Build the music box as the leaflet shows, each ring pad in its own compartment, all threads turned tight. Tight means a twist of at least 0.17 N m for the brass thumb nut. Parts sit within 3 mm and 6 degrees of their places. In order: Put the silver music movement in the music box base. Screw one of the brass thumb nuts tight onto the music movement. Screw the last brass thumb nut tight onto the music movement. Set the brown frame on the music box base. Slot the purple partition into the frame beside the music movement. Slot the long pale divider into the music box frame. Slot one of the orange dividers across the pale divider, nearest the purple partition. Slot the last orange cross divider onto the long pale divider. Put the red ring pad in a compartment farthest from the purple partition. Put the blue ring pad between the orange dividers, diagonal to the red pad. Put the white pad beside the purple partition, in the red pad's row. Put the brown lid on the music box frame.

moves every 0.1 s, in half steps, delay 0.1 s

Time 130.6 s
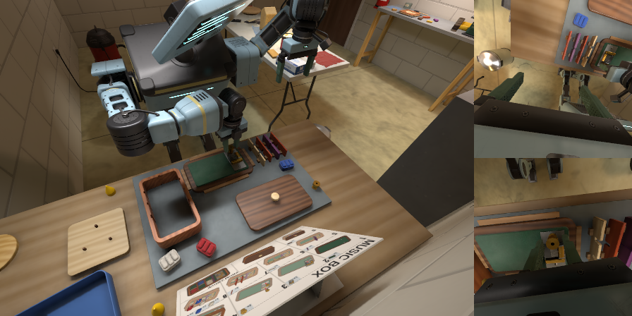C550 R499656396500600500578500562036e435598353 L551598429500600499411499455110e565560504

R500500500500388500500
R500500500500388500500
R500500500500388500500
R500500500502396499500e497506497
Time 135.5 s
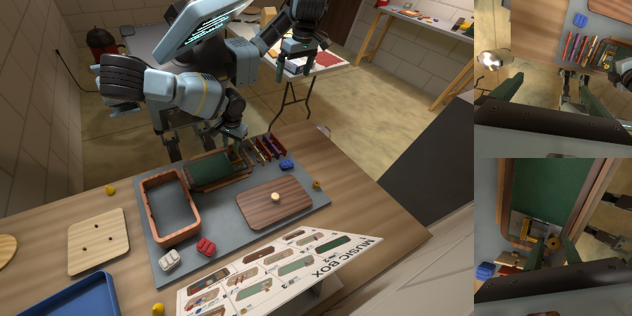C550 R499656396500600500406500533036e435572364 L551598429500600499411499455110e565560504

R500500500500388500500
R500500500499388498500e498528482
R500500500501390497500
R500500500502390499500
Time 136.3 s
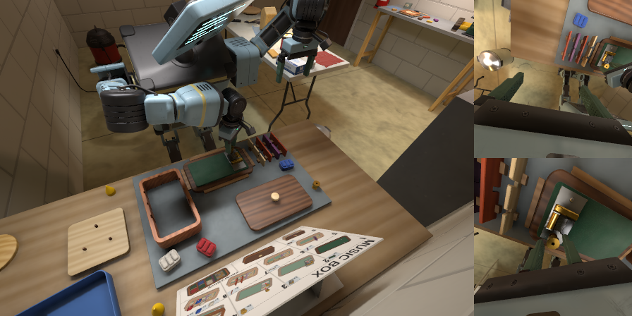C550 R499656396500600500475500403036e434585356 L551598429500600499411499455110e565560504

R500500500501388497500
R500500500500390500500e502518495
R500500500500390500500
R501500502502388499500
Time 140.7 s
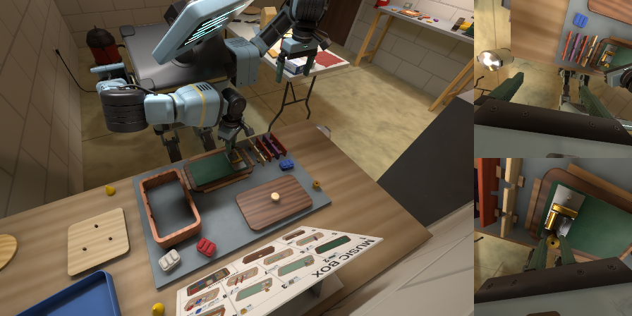C550 R499656396500600501440501420024e434583358 L551598429500600499411499455110e565560504

R499500498499612503500
R499500498499612503500
R499500496499610503500e505462526
R499500496499612503500
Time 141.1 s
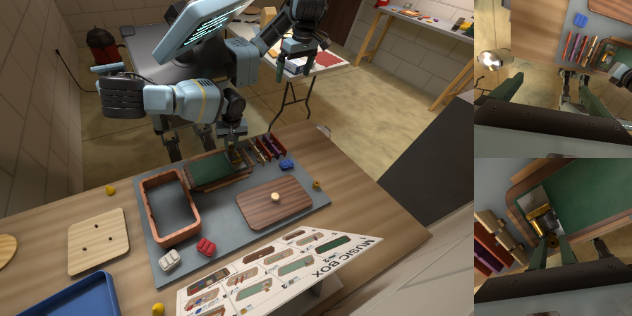C550 R499656396501600501400501500024e434574363 L551598429500600499411499455110e565560504

R499500498497612503500
R499500498499604503500
R499500498499566503500
hold
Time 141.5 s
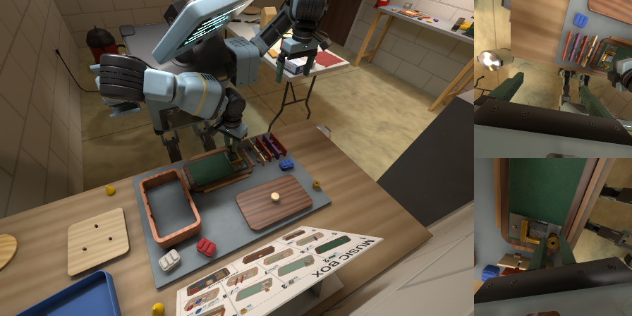C550 R499656396501600500424500565024e435568367 L551598429500600499411499455110e565560504

R499500498501504502500
hold
R499500498500500500512
R499500498500496500500
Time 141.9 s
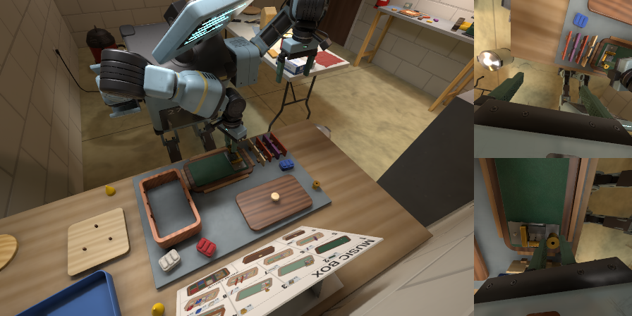C550 R499656396500600500431500573024e435567368 L551598429500600499411499455110e565560504

R500500500500484500500
R500500500500446500500
R500500500502410499500
R498500501502392499500
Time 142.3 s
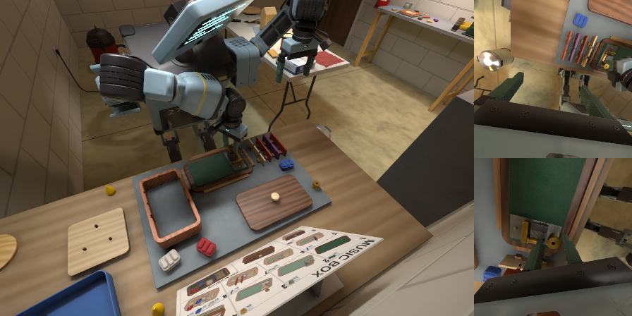C550 R499656396500600500410500543036e435571365 L551598429500600499411499455110e565560504

R500500500500388500500
R500500500500386500500
R501500502502388499500
R500500500502390499500e499526485
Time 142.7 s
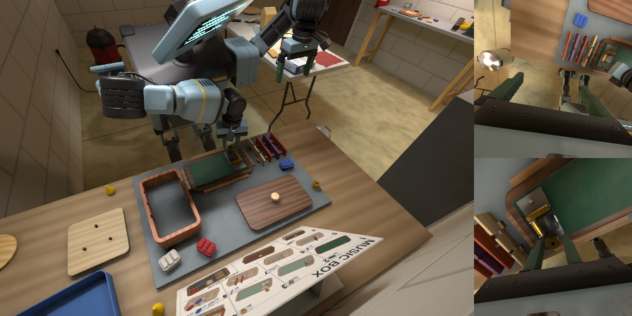C550 R499656396500600500408500462036e434579360 L551598429500600499411499455110e565560504

R500500500499390498500
R500500500499388498500
R500500500502386499500
R500500500502388499500
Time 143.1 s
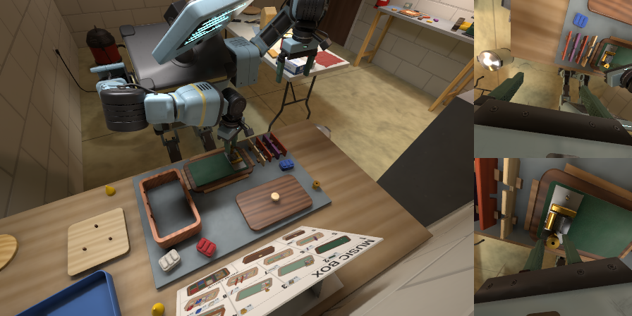C550 R499656396500600500456500410036e434583358 L551598429500600499411499455110e565560504

R500500500502388499500e501524491
R500500500500388500500
R500500500499390498500
R500502500502388499500
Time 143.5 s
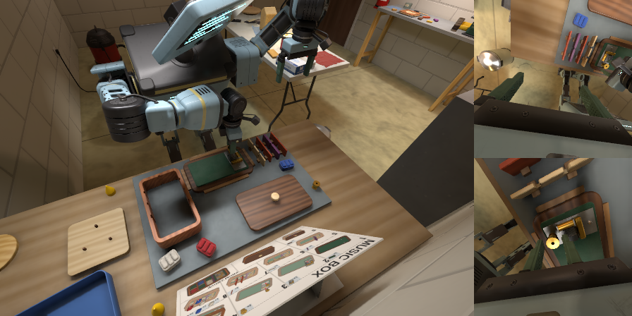C550 R499656396500600500546500411036e434590355 L551598429500600499411499455110e565560504

R500500500502390499500e501516496
R500500500502390499500
R500500500499388498500
R500500500499388498500
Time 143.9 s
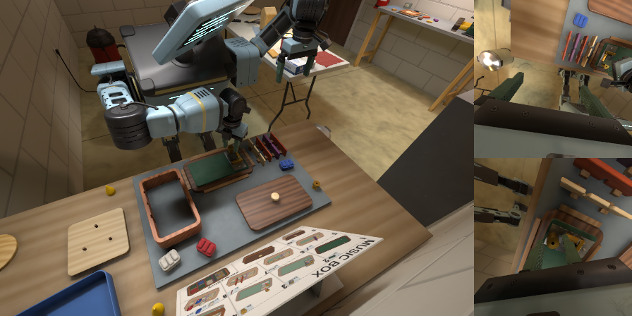C550 R499656396500600500593500465036e434593354 L551598429500600499411499455110e565560504

R500500500502390499500
R500500500502388499500e501514497
R500500500500390500500
R501500502500388500500
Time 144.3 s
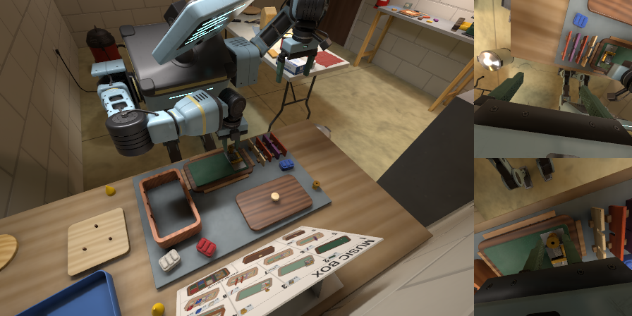C550 R499656396501600500589499545036e434598353 L551598429500600499411499455110e565560504

R501500502500388500500
R500500500500388500500
R500500500500390500500e502510499
R500500500502390499500
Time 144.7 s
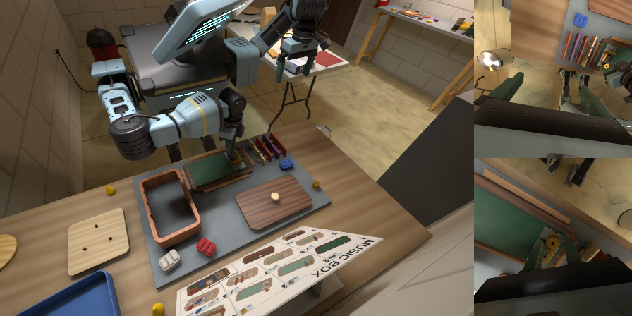C550 R499656396500600500517500599036e435602352 L551598429500600499411499455110e565560504

R500500500502396499500
R499500498500434500500
R502500499500476500500
R501500502500496500500
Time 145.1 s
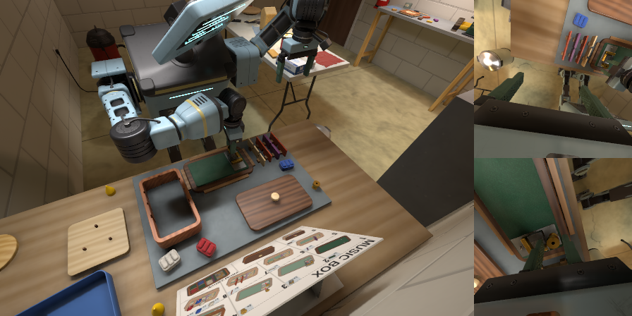C550 R499656396500600500468500595036e435604352 L551598429500600499411499455110e565560504

hold
R500500500500502500464
R499500498500506500500
R500500500500516500500
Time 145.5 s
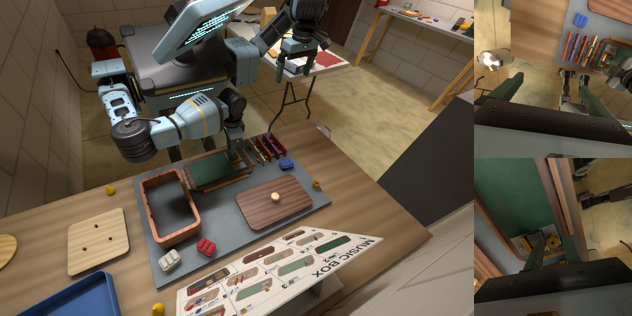C550 R499656396500600500469500595024e435604352 L551598429500600499411499455110e565560504

R500500500500552500500
R500500500498590501500e498486501
R500500500498606501500
R500500500498610501500
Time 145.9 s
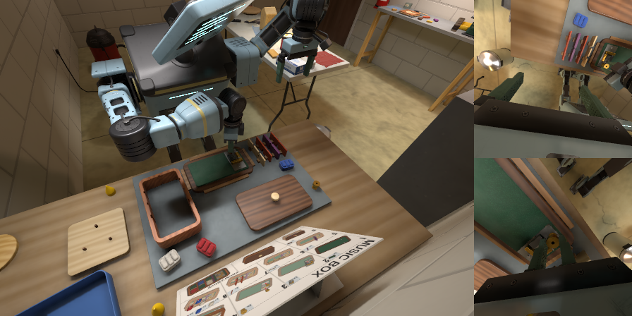C550 R499656396500600500514500599024e435602352 L551598429500600499411499455110e565560504

R500500500500612500500e501484502
R500500500500612500500
R500500500498614501500
R500500500499612503500e499478504
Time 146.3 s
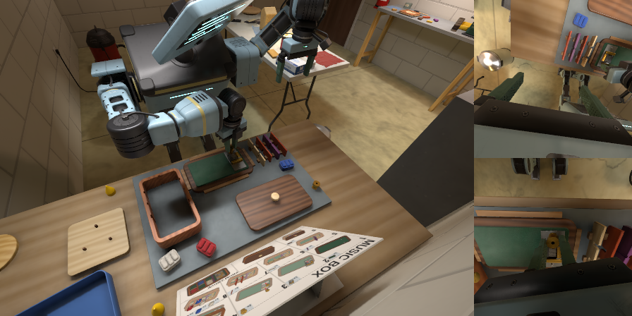C550 R499656396501600500583500556024e434599352 L551598429500600499411499455110e565560504

R501500502501610502500
R501500502500612500500
R500500500498612501500
R500500500499612503500
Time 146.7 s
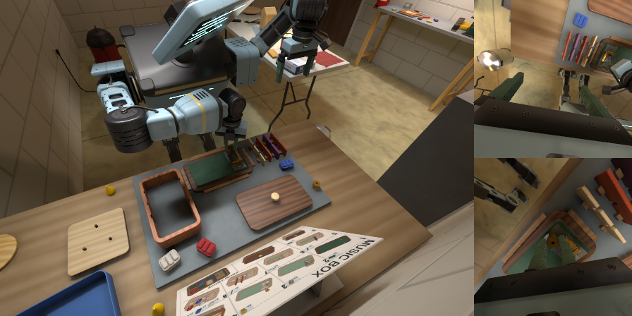C550 R499656396500600500594500467024e434595353 L551598429500600499411499455110e565560504

R500500500501612502500e501474508
R500500500500614500500
R500500500498612501500
R500500500499612503500
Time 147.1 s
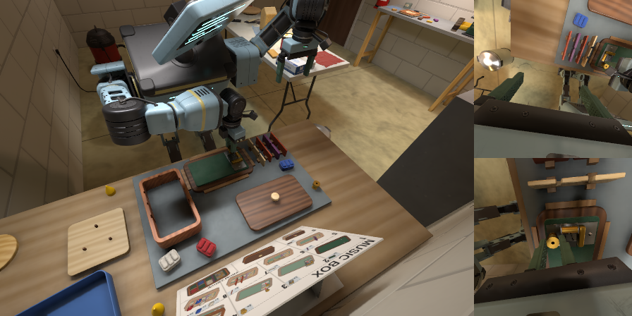C550 R499656396500600500548500413024e434591355 L551598429500600499411499455110e565560504

R500500500498612501500
R502500499498612501500
R502500499498612501500e500470513
R500500500498612501500
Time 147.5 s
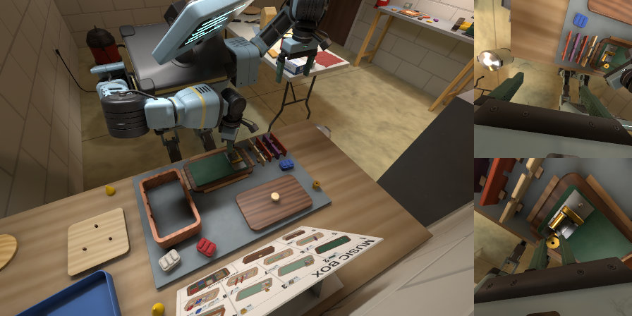C550 R499656396500600501458500409024e434585357 L551598429500600499411499455110e565560504

R499500498498612501500
R499500498499610503500
R499500498499612503500e503464520
R499500498499612503500
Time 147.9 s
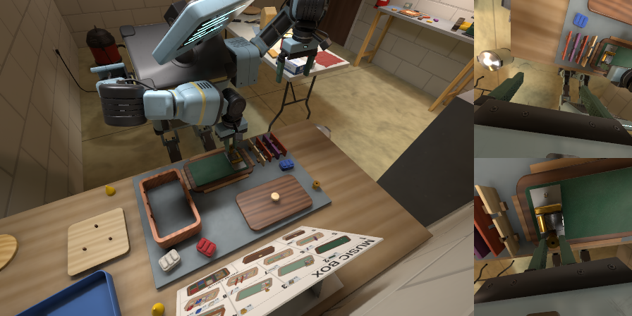C550 R499656396501600501405501469024e434578360 L551598429500600499411499455110e565560504

R499500498499612503500
R499500498499612503500
R499500498499612503500
R499500498499604503500
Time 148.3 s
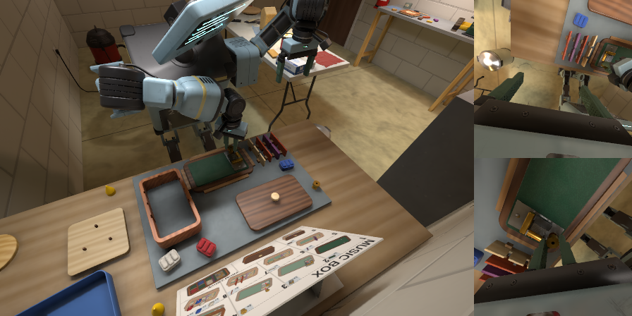C550 R499656396501600501408501540024e434573363 L551598429500600499411499455110e565560504

R499500498499566503500
hold
hold
hold
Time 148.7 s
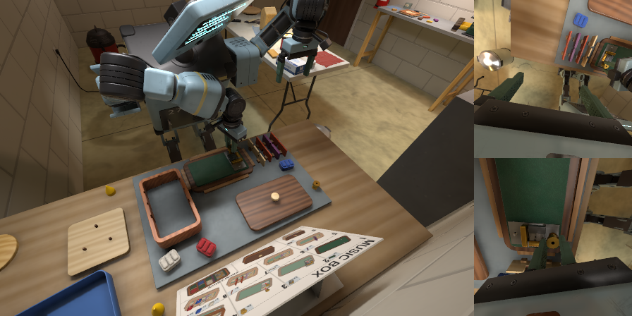C550 R499656396501600500431500573024e435568367 L551598429500600499411499455110e565560504

R499500498501496502512
R497500499501484502500
R499500498500446500500
R500500500500410500500
R500500500500392500500
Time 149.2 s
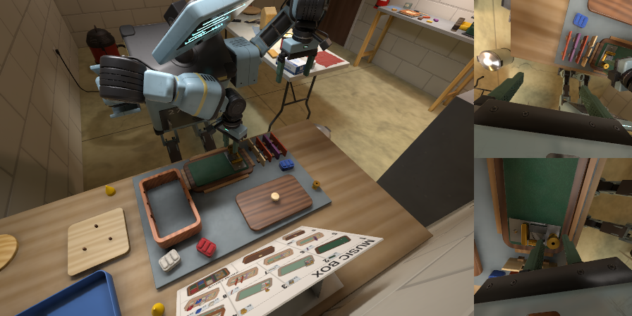C550 R499656396500600500419500559036e435570366 L551598429500600499411499455110e565560504

R500500500502388499500
R500500500501388497500e498528482
R500500500501388497500
R501500502502388499500
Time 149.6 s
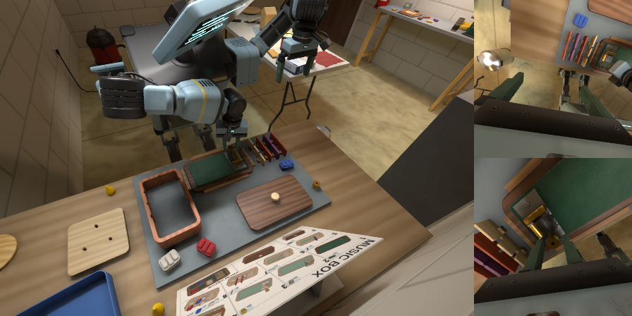C550 R499656396500600500402500482036e434577360 L551598429500600499411499455110e565560504

R500500500500388500500
R500500500499388498500
R500500500501390497500
R500500500502388499500e501524491
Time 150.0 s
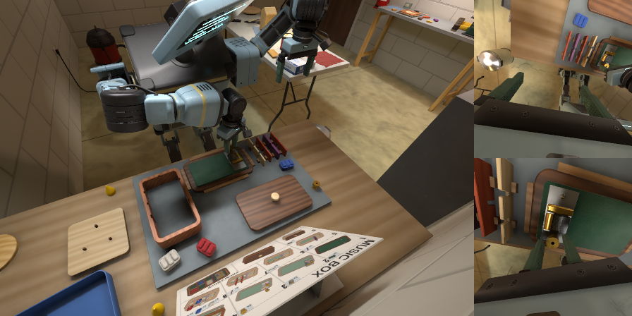C550 R499656396500600500456500410036e434586356 L551598429500600499411499455110e565560504

R500500500500390500500
R500500500500388500500
R500500500502388499500
R500500500502388499500e497518492
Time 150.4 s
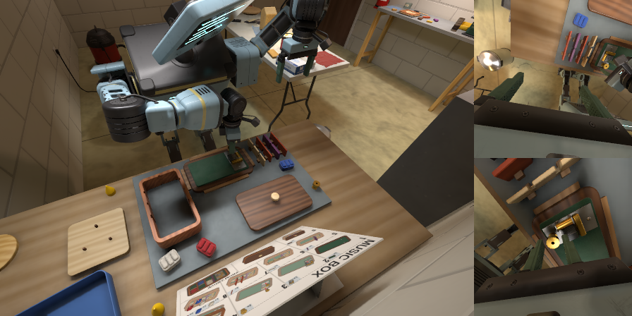C550 R499656396500600500537500407036e434591354 L551598429500600499411499455110e565560504

R500500500501388497500
R500500500499388498500
R500500500500390500500
R500500500500390500500e504514499
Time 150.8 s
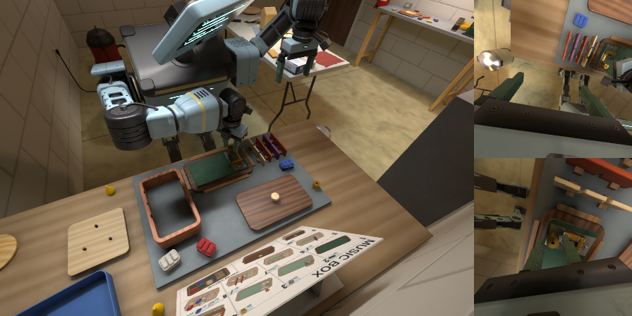C550 R499656396500600499593500464036e434595353 L551598429500600499411499455110e565560504

R500502500502388499500
R500500500502388499500
R500500500500388500500
R500500500500390500500
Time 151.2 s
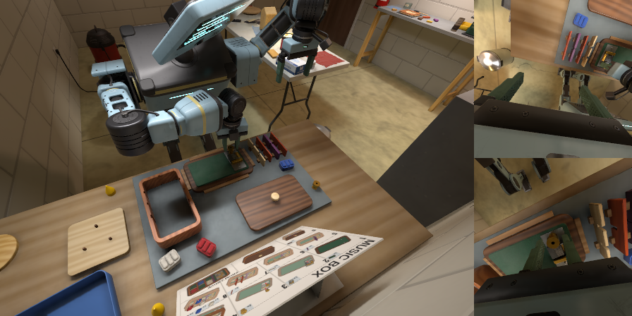C550 R499656396500600500593500536036e434598353 L551598429500600499411499455110e565560504

R501500502502390499500e502510499
R500500500502388499500
R500500500499388498500
R500500500499388498500
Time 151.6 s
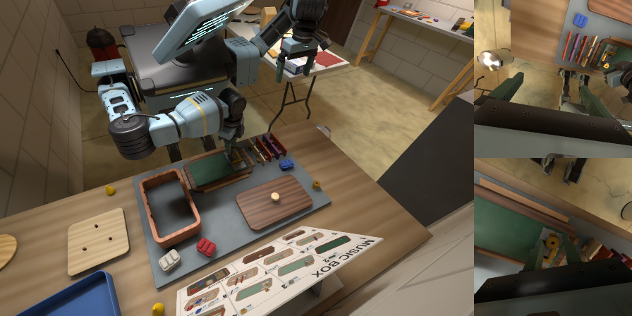C550 R499656396500600500527500596036e435602352 L551598429500600499411499455110e565560504

R500500500500396500500
R500500500500434500500
R500500500500476500500
R500500500
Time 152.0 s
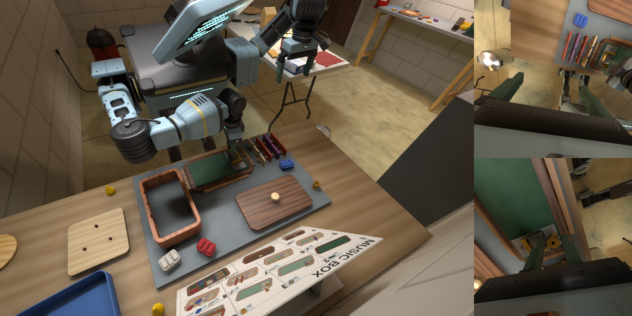C550 R499656396500600500468500595036e435604352 L551598429500600499411499455110e565560504

hold
R500500500500502500464
R500500500500506500500
R500500500500516500500
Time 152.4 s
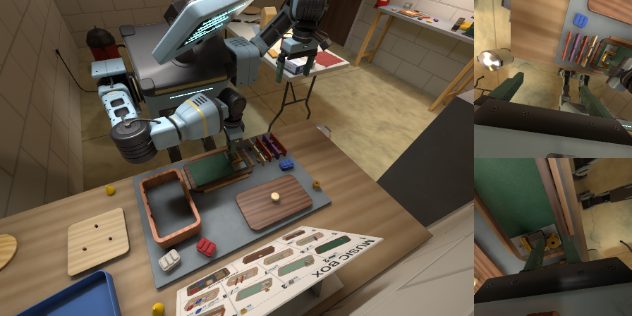C550 R499656396500600500468500595024e435604352 L551598429500600499411499455110e565560504

R500500500500552500500e498486501
R500500500500590500500
R500500500500608500500
R500500500499612503500
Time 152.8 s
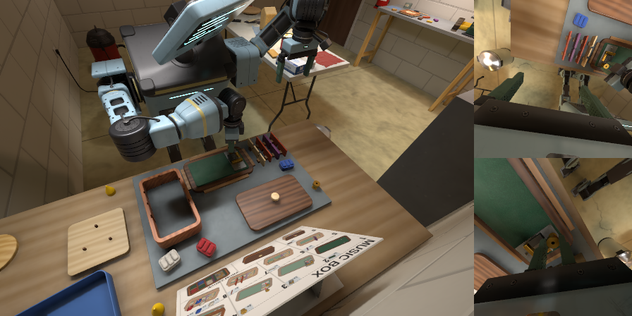C550 R499656396500600500504500600023e435602352 L551598429500600499411499455110e565560504

R500502500499612503500
R500504500498612501500e499484503
R500506500498610501500
R500506500500610500500
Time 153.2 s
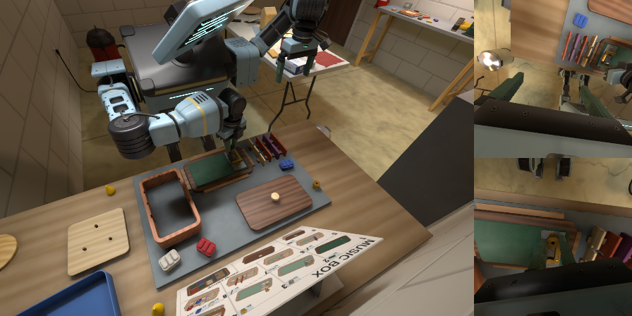C550 R499656396500600500577500564023e435600352 L551598429500600499411499455110e565560504

R500508500500612500500e499486503
R500510500499612503500e501486504
R500510500499612503500e502482506
R500510500498610501500
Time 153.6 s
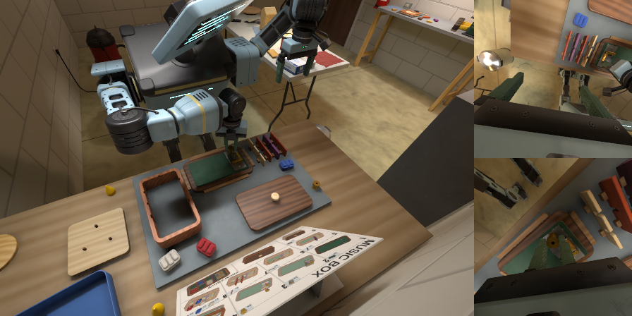C550 R499656396500600500599500486023e434596353 L551598429500600499411499455110e565560504

R500510500500610500500
R500510500500612500500
R500510500499612503500
R500510500499612503500
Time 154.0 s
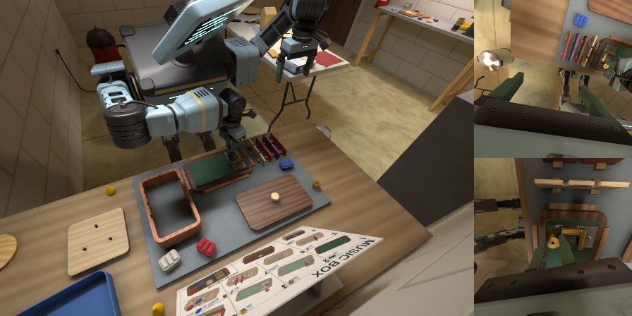C550 R499656396500600500557500418023e434592354 L551598429500600499411499455110e565560504

R500510500499612503500e501476508
R500510500500612500500e501474510
R500510500498612501500
R500510500499610503500
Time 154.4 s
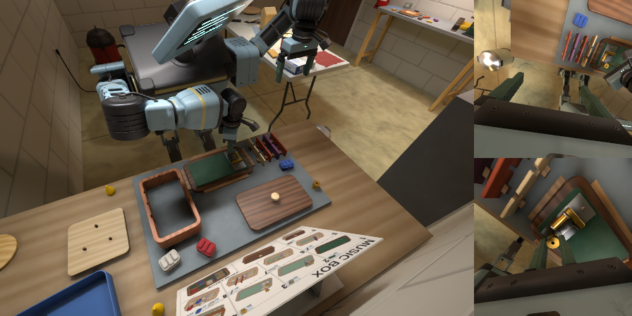C550 R499656396500600500478500403023e434587356 L551598429500600499411499455110e565560504

R500510500499612503500
R500508500499612503500
R500508500498612501500e502470516
R500508500498612501500e502468518
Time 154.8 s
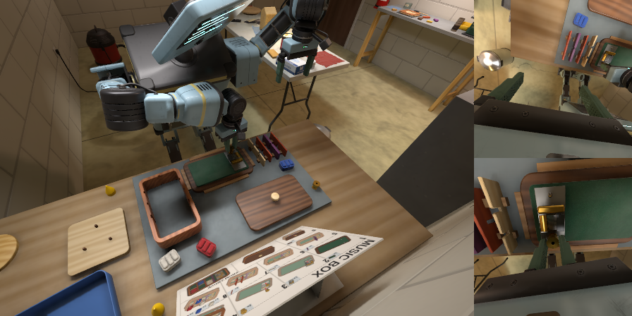C550 R499656396500600500413500451023e434582358 L551598429500600499411499455110e565560504

R500508500499610503500e505470520
R500508500501612502500e505468521
R500508500501614502500
R500506500499606503500
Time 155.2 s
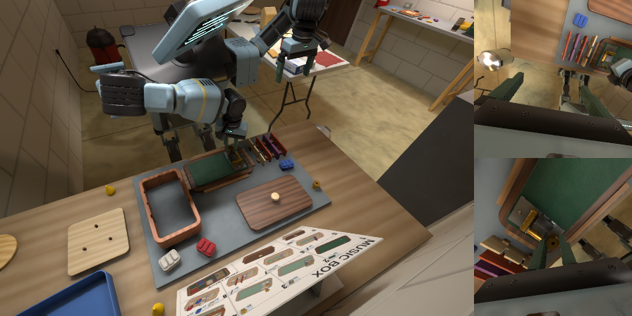C550 R499657396500600500405500530025e435575362 L551598429500600499411499455110e565560504

R500504500499564503500
R499502498500526500500
R499502498500506500500
hold
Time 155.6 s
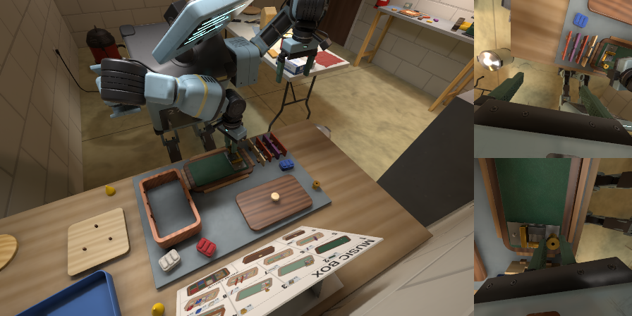C550 R499657396501600500431500573024e435571365 L551598429500600499411499455110e565560504

R500502500500500500512
hold
hold
hold
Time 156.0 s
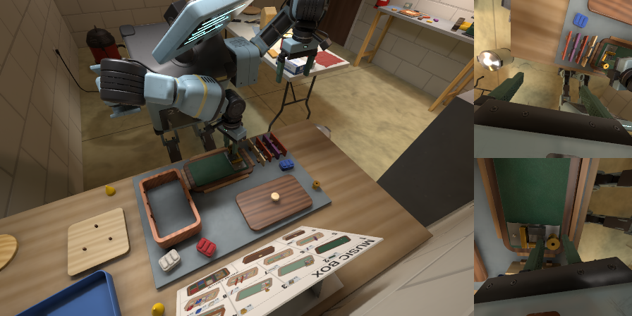C550 R499657396501600500431500573036e435571365 L551598429500600499411499455110e565560504

R500500500
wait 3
L503500501
L507500502498498501500
L514498504494496502500
L518498504492494503500e504514518
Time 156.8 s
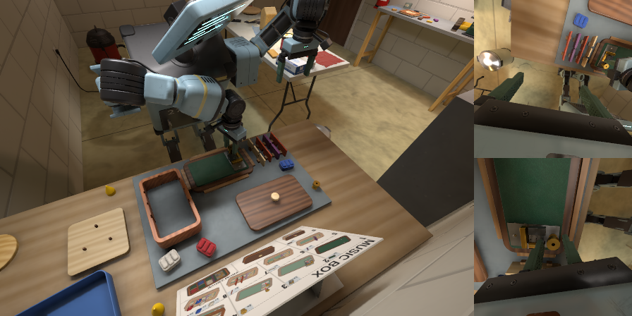C550 R499657396501600500431500573036e435571365 L552598430499600498411498454110e566561505

L523498505492492503500e503514520
L525498506491490503500e504520524
L530500508489490506500e507526527
L535502509487490507500e511532530
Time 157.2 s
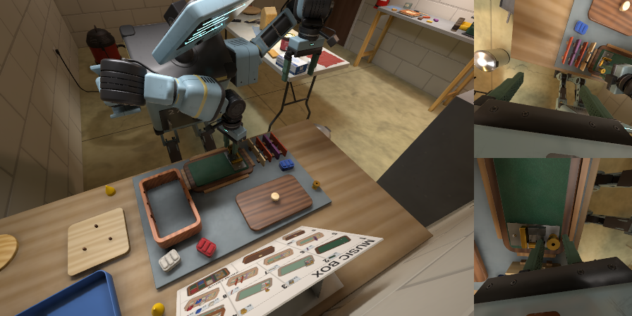C550 R499657396501600500431500573036e435571365 L557597431498600492414494449110e566564509

L539504509486488507500e512536530
L541506509486488507500e514542529
L543508508484488508500e514546529
L544512506484488510500e516552526
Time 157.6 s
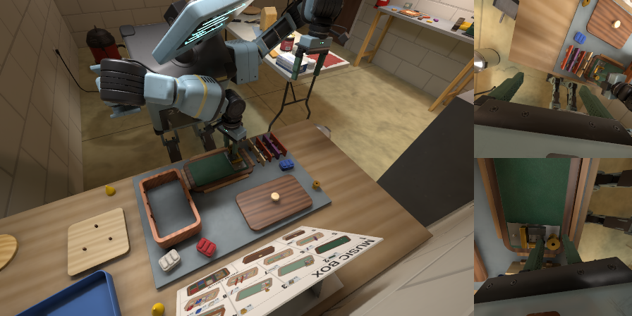C550 R499657396501600500431500573036e435571365 L565598433493598481419484444110e569572515

L544516504484490510500e518556521
L542522500482490510500e519560517
L540524494482492510500e519562512
L538528489483492512500e522564503
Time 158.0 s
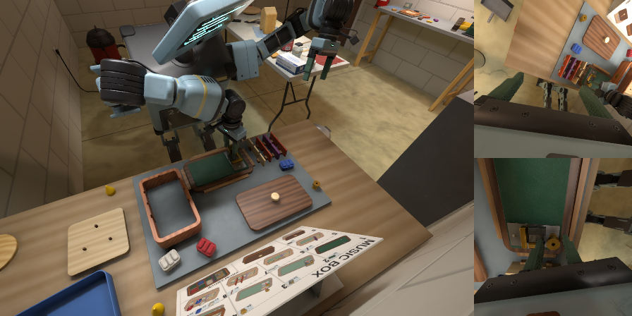C550 R499657396501600500431500573036e435571365 L576602434487593466426468440110e574588520

L536530481485494512500e523562494
L531532472485496512500e524564485
L525534464487500511500e526564476
L518532455486502509500e527560467
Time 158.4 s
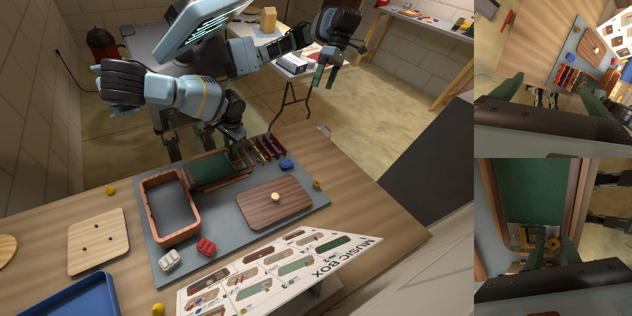C550 R499657396501600500431500573036e435571365 L582608430481588456432456442110e577598519

L511532447488504508500e526556459
L503528437489506506500e524550449
Re501498502 L496526429491508503500e524540441
L488520424492508503500e522532435
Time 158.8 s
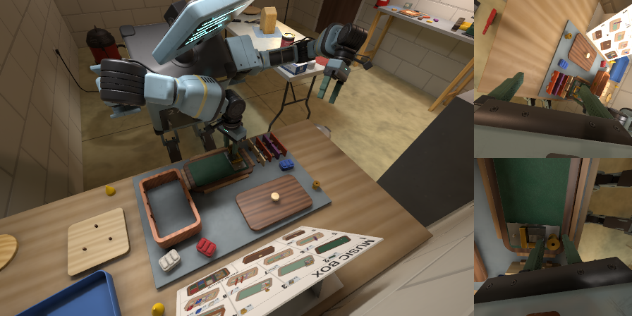C550 R499657396501600500431500573036e435571365 L585614419474582449433447448110e583611510

L478516421496512499500e521520427
L470518426501514497500e517510426
L463520437506514498500e512504430
L458524447512514498500e508494433
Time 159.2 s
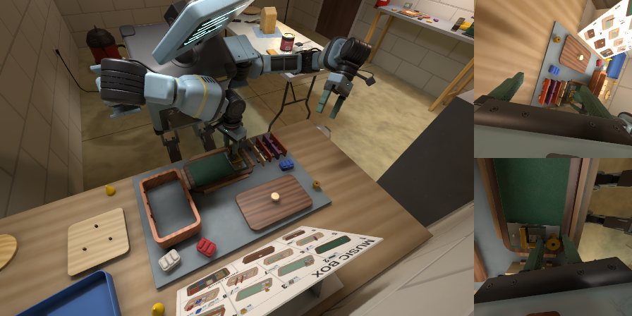C550 R499657396500600500431500573036e435570366 L581619401469581450428446456110e588616491

L459524457516514497500e505482443
L460522465517512494500e502480446
L462518469516512492500e500476447
L467518471518512490500e498472452
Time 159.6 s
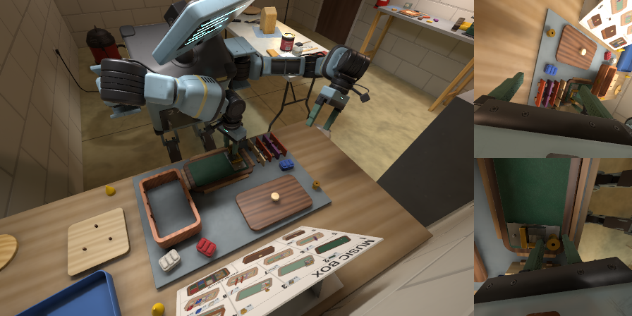C550 R499657396500600500431500573036e435570366 L573624393467586462424452458110e589613481

L471516476518510490500e496470453
L474510481517508488500e496466457
Re498500501 L480510486518506485500e492464460
L485506488516506484500e490460465
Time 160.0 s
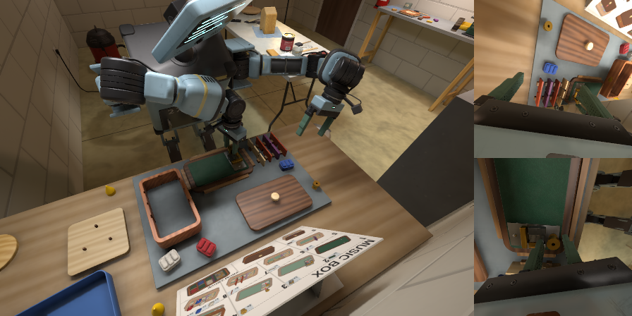C550 R499657396500600500431500573036e435570366 L566627387473594478416465458110e588604469

L488504489513504483500e489460468
L493500492513502483500e488464472
L496500495514502485500e488464477
L499498498512502485500
